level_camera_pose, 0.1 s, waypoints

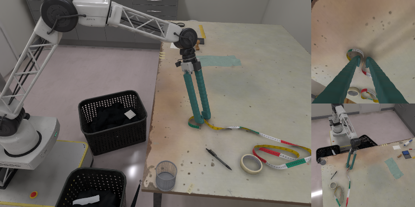R 257 766 727, 29 89 -35, 77 0 64, 25. Camera 1617, 1 68 73, 100 -1 0
R564692432529589465577500564025

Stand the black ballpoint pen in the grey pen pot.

R564692432529589465577500564000
